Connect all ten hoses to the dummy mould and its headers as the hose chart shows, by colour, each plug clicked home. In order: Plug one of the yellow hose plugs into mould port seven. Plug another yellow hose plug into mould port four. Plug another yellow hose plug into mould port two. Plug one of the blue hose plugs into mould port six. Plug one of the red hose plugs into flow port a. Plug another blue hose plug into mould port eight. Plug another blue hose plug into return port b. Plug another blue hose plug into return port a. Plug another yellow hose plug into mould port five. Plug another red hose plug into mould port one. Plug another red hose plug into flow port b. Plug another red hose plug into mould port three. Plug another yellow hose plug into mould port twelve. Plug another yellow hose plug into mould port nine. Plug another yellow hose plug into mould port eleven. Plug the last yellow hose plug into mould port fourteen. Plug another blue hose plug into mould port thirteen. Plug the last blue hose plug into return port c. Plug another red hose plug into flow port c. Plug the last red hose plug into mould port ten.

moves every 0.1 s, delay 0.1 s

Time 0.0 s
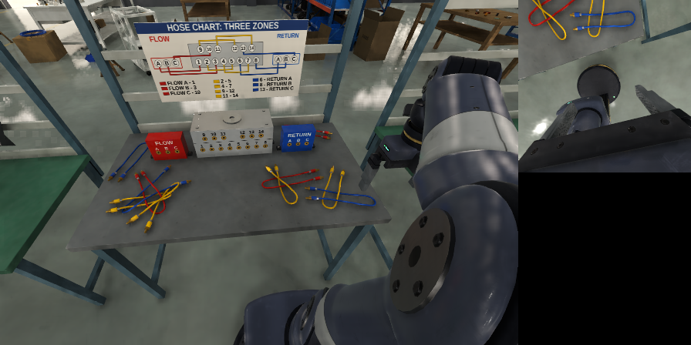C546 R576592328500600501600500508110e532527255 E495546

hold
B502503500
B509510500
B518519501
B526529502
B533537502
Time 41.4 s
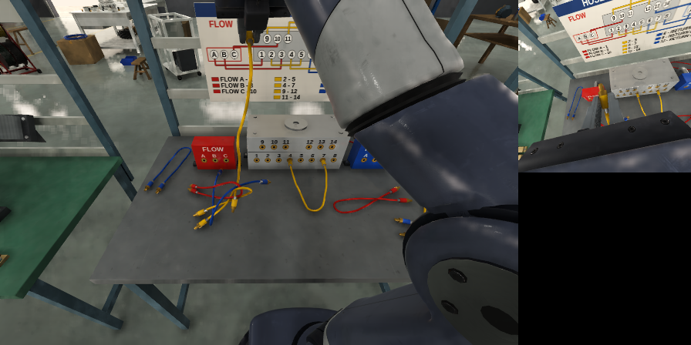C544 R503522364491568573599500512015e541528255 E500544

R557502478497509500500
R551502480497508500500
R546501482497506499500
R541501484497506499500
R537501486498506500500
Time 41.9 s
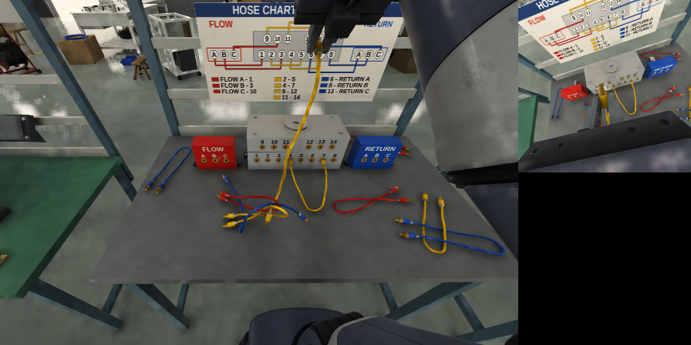C544 R531523354501571570600500498015e542529243 E500544

R534502487498505500500
R533502487498505500500
R532506489498505500500
R529512492497505500500
R521520498497504500500
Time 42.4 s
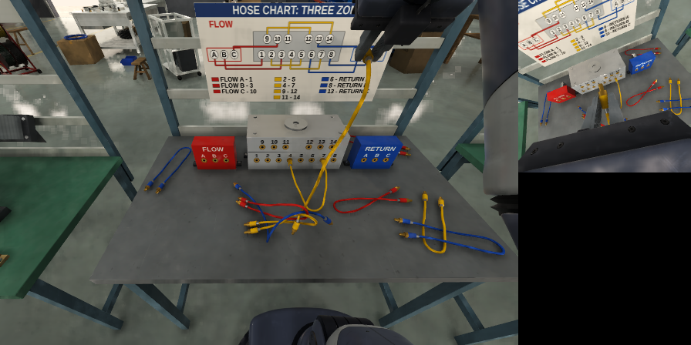C544 R549525347507573568599500488015e536531238 E500544

R511527504497502500500
R499532509497500500500
R490533513497499500500
R483538517497499500500
R478545521497498501500
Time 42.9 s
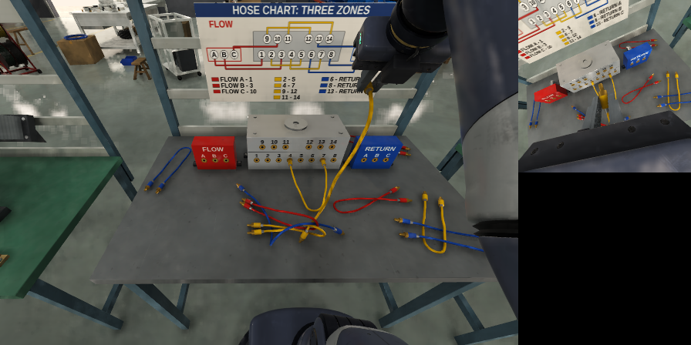C544 R550541351509577564599500487015e537531237 E500544

R475551524497497501500
R474554526496497500500
R473556526496497500500
R472556526497497501500
R473555526497497501500
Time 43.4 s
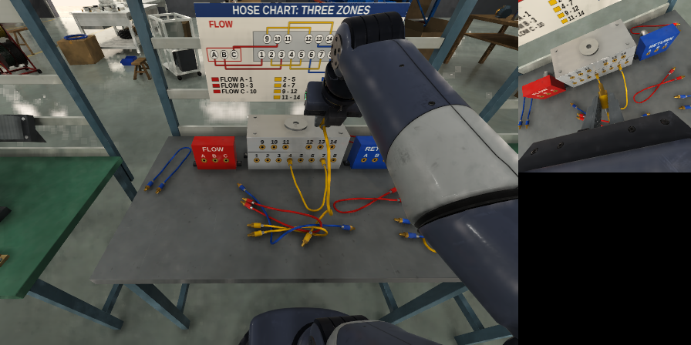C544 R536570365506581559600499491015e541529247 E500544

R472555526496497501500
R473555526496497501500
R473556526497497501500
R473556527497497500500
R474555527497498500500
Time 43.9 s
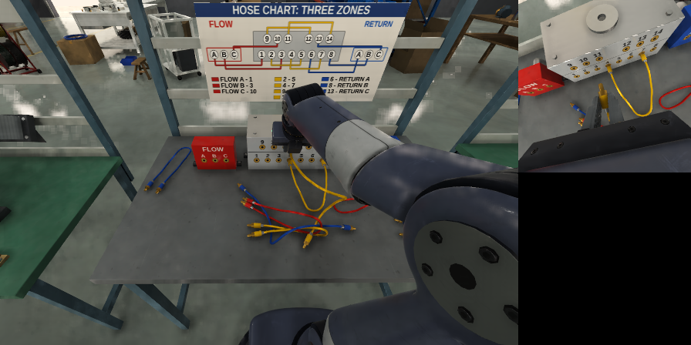C544 R521601379502585553600500497015e537528270 E500544

R477553527497498501500
R481550527498498501500
R488544526
R493535523500499500500
R498526518
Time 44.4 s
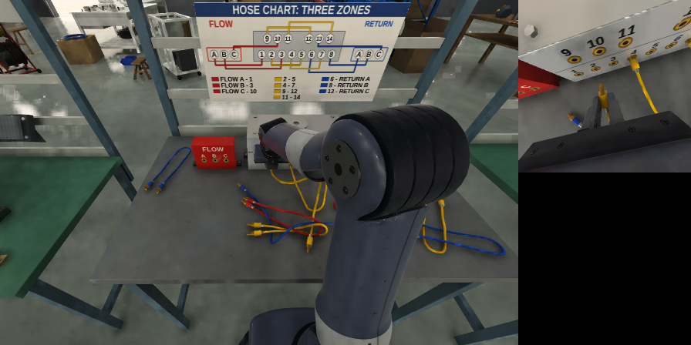C544 R511628393500587549600500500015e530535294 E500544

R500518513
R501509507
hold
hold
hold
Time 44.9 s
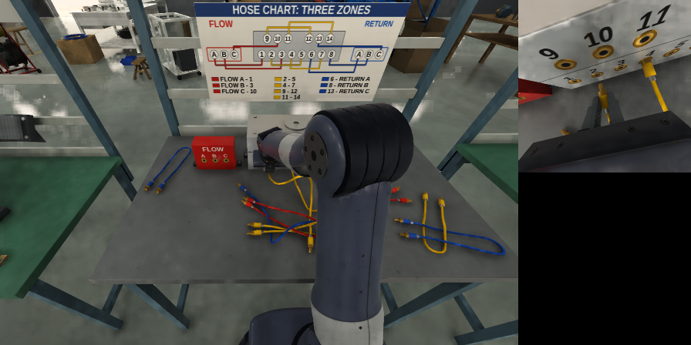C544 R510635398500587549600500500015e529538299 E500544

hold
hold
R501499500
R500499504
R500498509
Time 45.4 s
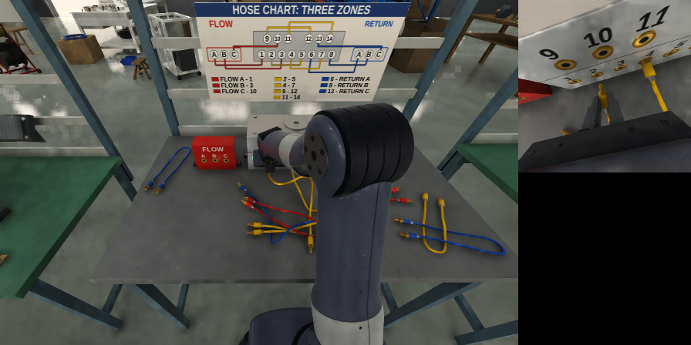C544 R510635398500587549600500500015e529538300 E500544

R500498510
R500499509500501501500
R500499508
R501499507
R501498505
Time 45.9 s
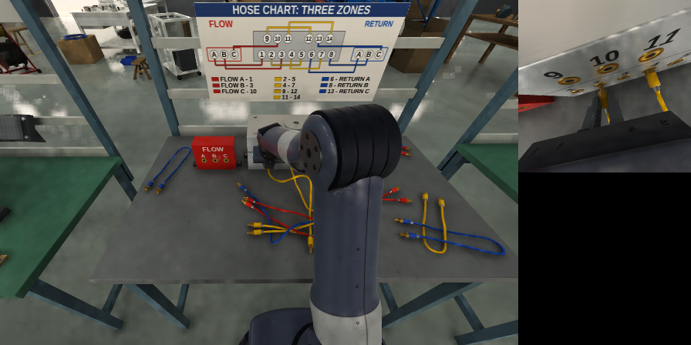C544 R510635403500587549600501499015e528540304 E500544

hold
hold
R501498503
R501498507
R501498510
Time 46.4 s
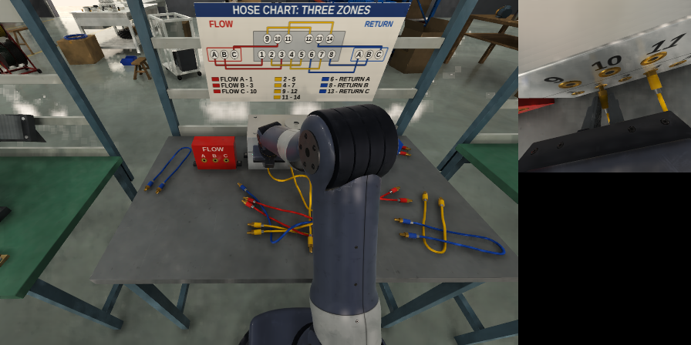C544 R510635404500588548600501500015e528540305 E500544

R501498511
R501498513
R501498513
R501498508
R501498504
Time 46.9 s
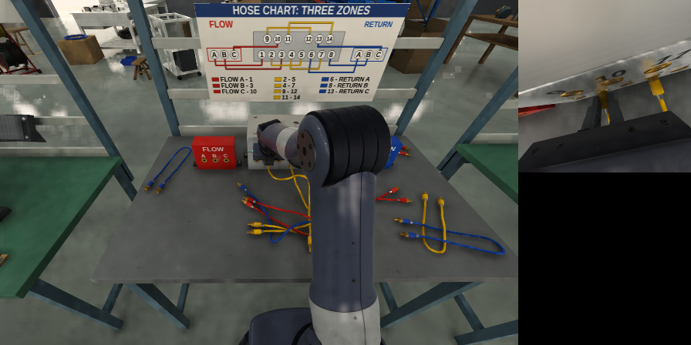C544 R510635406500588547600501500015e528541307 E500544

R501498500
R501498498
R501498497
hold
hold
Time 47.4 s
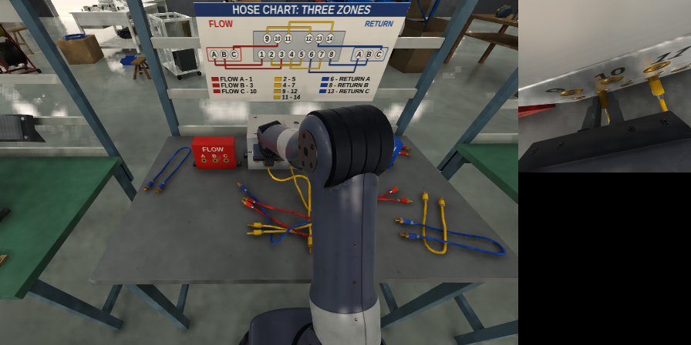C544 R510635405500587549600501500015e528541305 E500544

R501499499
hold
hold
hold
R501499498500500500511
hold
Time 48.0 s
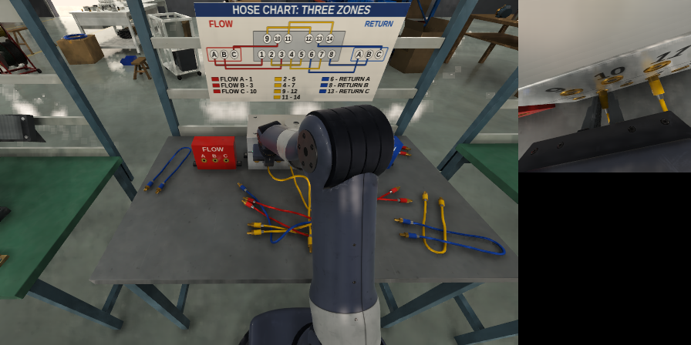C544 R510635406500587549600501500015e528541305 E500544

hold
hold
R500495498
R499485493500499500500
R493478486501493500506
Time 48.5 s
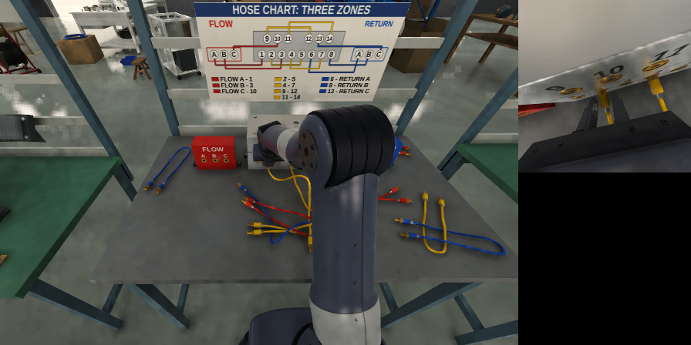C544 R510633405500587549600501500026e528540303 E500544

R480480476501483500500
R469488469500475500500
R464499468500472500500
R465506471500473500500
R470508476500476500500
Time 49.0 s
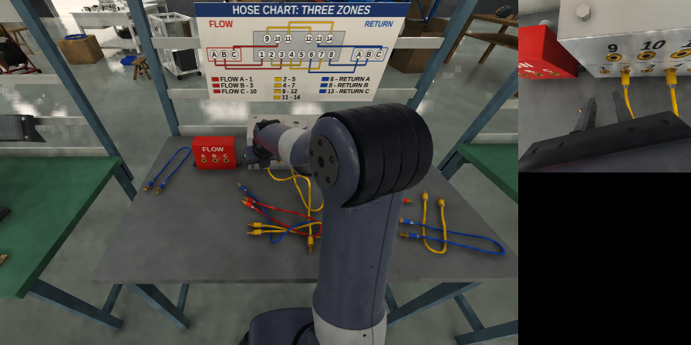C544 R496628391482587547593500536032e529535293 E500544

R476507480500481501500
R482506484500485501500
R488504489500490501500
R495501495500495500500
R499500498
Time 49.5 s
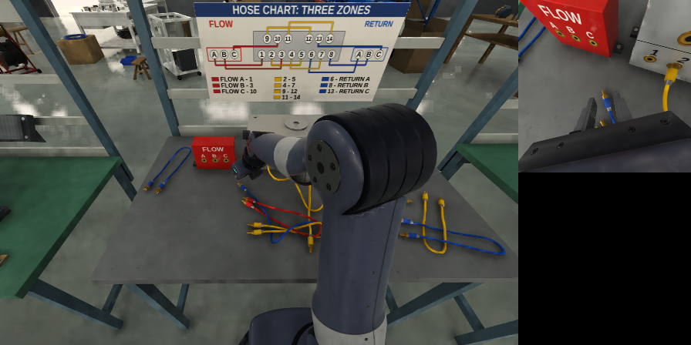C544 R486631383470586540579500561032e528534292 E500544

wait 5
R501499500
hold
hold
R502509499500499500497
R502520499499497500497
R502526499499497500500
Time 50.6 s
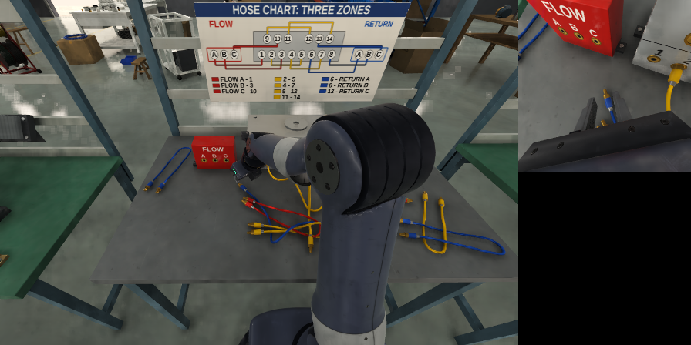C544 R486634383469587539578499563029e527535294 E500544

R501527499499498500500
R501522499
R501514499500499500500
R501506499
hold
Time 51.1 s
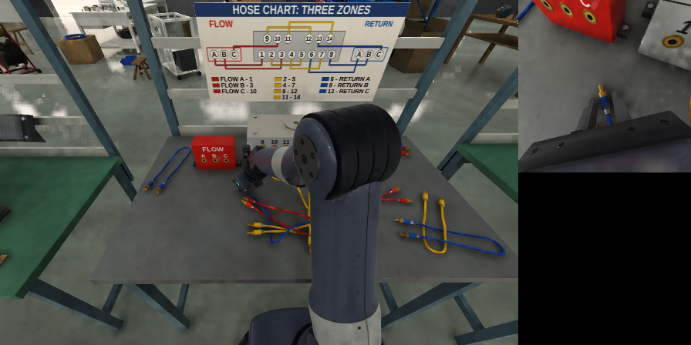C544 R486645383468587537576500565029e526538300 E500544

hold
R501499499500500500471
hold
hold
hold
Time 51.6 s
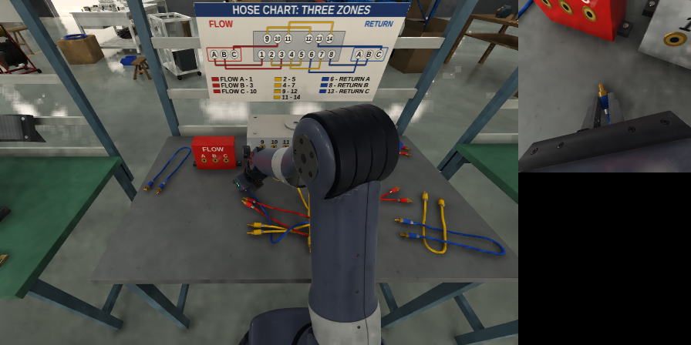C544 R486645383468587537576500565015e526538300 E500544

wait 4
R500488500
R499473499
R497457498501502501500
R494446497502504502500
R489440495503505502500
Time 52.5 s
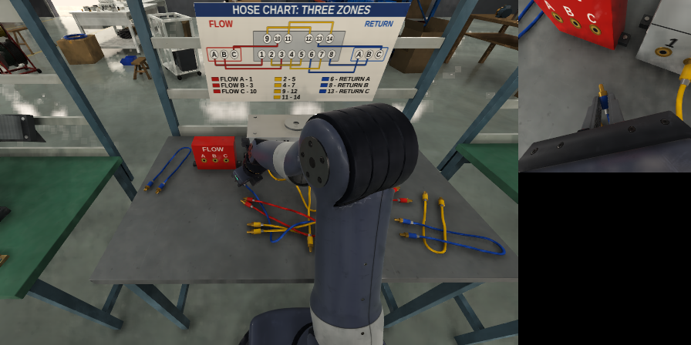C544 R485632382468587539577500564015e528534290 E500544

R486437494504506503500
R484438493505507503500
R483439493505508503500
R482438493505508504500
R483439493506507504500
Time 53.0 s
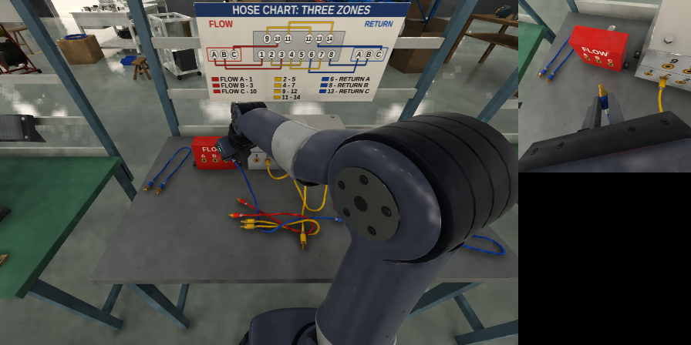C544 R476598379469581549585500553015e532529275 E500544

R483438493507507504500
R483437493507506504500
R484437494508505504500
R485436495509505505500
R486437495510504505500
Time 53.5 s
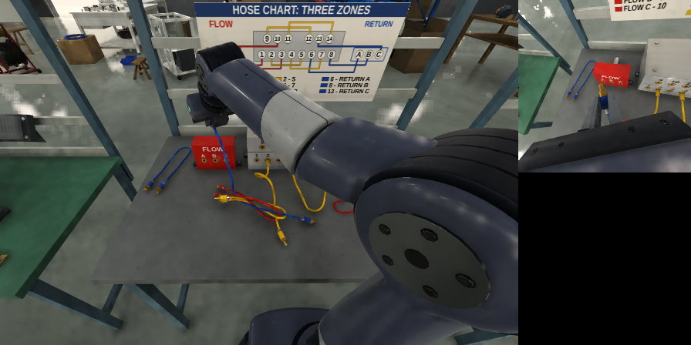C544 R467565375470571563590500543015e533528268 E500544

R486435495510503505500
R486435494510503505500
R486435494511503504500
R487439495511503504500
R488443496510503504500
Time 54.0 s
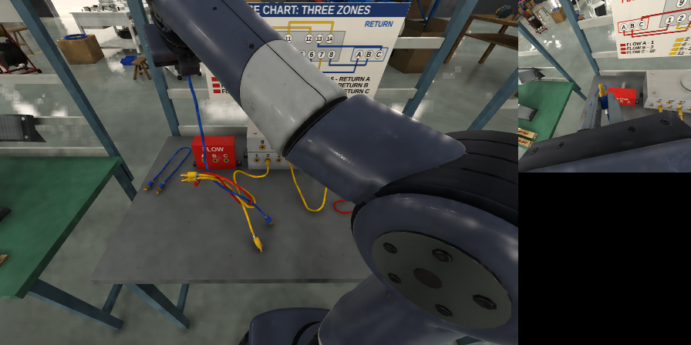C544 R459530372469555577593500537015e530529269 E500544

R491451496508503503500
R492459496507502503500
R494469497505502502500
R497477498504501502500
R499488499
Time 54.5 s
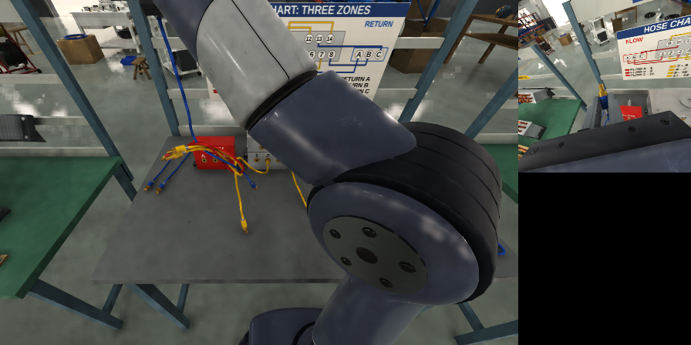C544 R454509371470544585594500533015e524530274 E500544

hold
R501498499
hold
hold
hold
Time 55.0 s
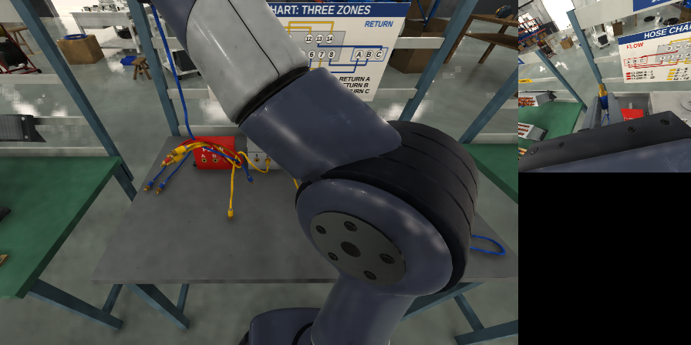C544 R453507371470542585594500533015e523530274 E500544

hold
hold
hold
hold
hold
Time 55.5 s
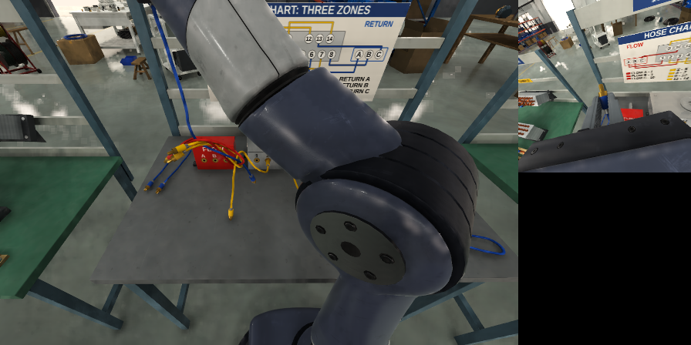C544 R453507371470542585594500533015e523530274 E500544

hold
hold
hold
hold
hold
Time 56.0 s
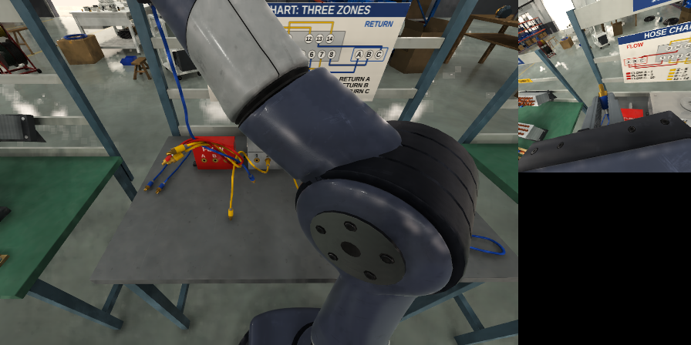C544 R453507371470542585594500533015e523530274 E500544

hold
hold
hold
hold
hold
